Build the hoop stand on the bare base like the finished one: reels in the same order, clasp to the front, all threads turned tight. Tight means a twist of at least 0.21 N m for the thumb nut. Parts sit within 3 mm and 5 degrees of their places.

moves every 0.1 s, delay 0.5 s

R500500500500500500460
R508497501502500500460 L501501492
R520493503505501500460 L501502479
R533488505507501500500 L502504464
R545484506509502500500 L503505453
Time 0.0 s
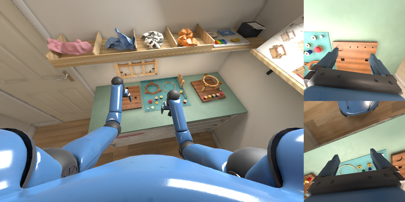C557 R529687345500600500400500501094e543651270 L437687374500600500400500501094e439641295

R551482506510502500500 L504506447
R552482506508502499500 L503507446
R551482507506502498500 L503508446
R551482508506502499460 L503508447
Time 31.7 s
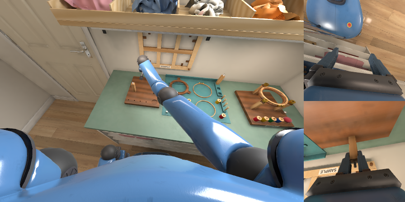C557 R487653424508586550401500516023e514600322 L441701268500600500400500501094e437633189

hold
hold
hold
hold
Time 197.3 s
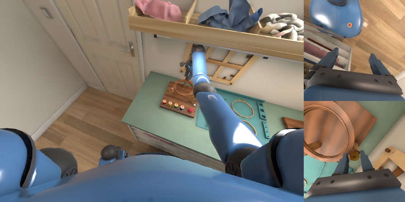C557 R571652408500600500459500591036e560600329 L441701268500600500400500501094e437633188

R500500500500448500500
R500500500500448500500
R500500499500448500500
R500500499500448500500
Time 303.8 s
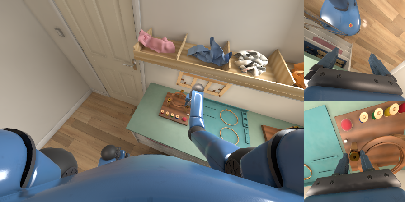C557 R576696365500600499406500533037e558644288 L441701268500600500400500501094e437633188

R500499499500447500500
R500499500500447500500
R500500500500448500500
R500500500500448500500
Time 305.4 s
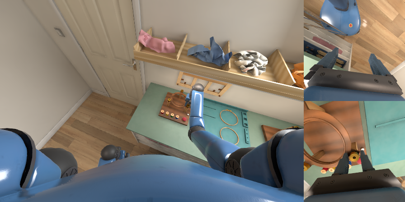C557 R576696365500600499591500458037e558644288 L441701268500600500400500501094e437633188

R500499500500519500500
R500499500500533500500
R500500500500543500500
R500500500500549500500
R500500500501552500500
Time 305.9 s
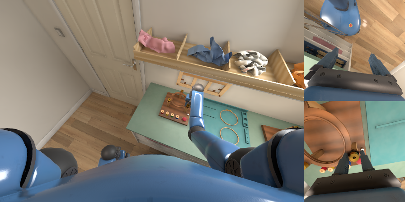C557 R576697365500600499591499458037e558644288 L441701268500600500400500501094e437633188

R500500500500552499500
R500500500500553499500
R500500500500552500500
R500500500500552500500
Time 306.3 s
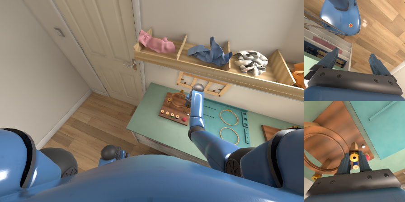C557 R576697365500600499564499423027e558644288 L441701268500600500400500501094e437633188

R500500500500553500500
R500500500500553499500
R500500500500552499500
R500500500500552500500
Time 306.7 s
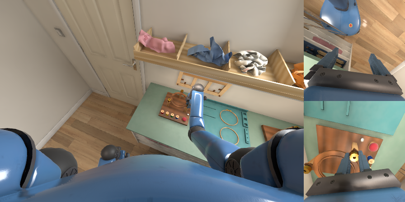C557 R576697365500600499489499401027e558644288 L441701268500600500400500501094e437633188

R500500500500552500500
R500500500500553499500
R500500500500553499500
R500500500500552499500
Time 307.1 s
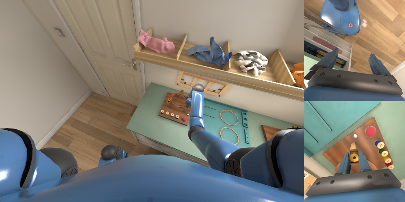C557 R576697365500600499421499438027e558644288 L441701268500600500400500501094e437633188

R501500500500552499500
R501500500500552500500
R501500500500552500500
R500500500500553499500
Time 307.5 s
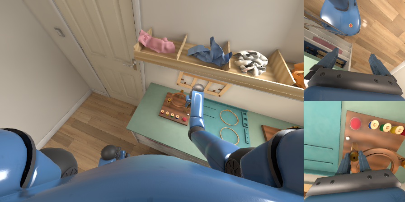C557 R576697365500600499401500513027e558644288 L441701268500600500400500501094e437633188

R500500500500553499500
R500500500500552499500
R500500500500552500500
R500500500500552500500
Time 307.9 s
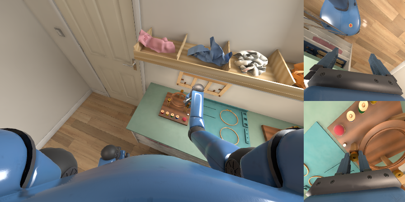C557 R576697365499600500440500580027e558644288 L441701268500600500400500501094e437633188

R500500500500553500500
R500500500500553500500
R500500500500552500500
R500500500500552500500
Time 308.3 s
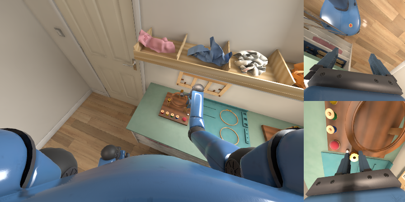C557 R576697365500600500515500599027e558644288 L441701268500600500400500501094e437633188

R500500500500549500500
R500500500500530500500
R500500500500511500500
hold
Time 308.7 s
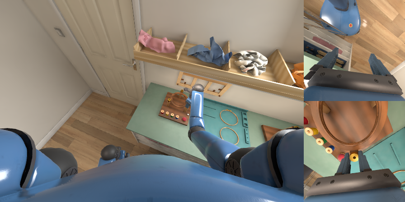C557 R576697365500600500581500558027e558644288 L441701268500600500400500501094e437633188

hold
R500499500500498500510
R500498500500494500509
R500498500500481500500
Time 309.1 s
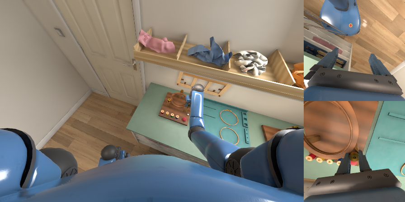C557 R576697365500600500600500497027e558644288 L441701268500600500400500501094e437633188

R500498499500466500500
R500498499500456500500
R500499499500451500500
R500500500500448500500
